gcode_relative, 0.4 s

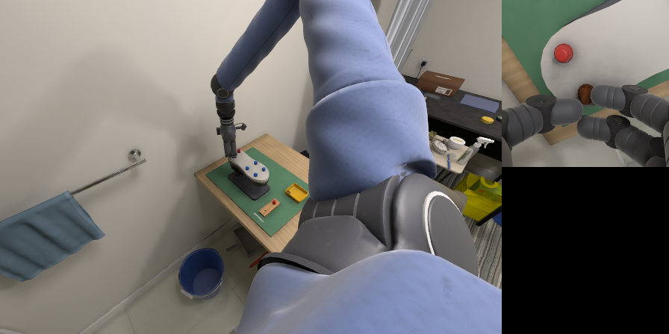R 696 -605 174, 0 0 -100, -79 62 0, 0, tips 0 -14 159, 15 14 161, -15 3 157. Base. Head -50 44. Camera 109 -72 849, 46 -55 -70, -76 -65 0

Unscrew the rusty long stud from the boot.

G91 G1 X-6.0 Y0.7 Z-0.5 A0.0 B-0.1 C45.0 S0.0
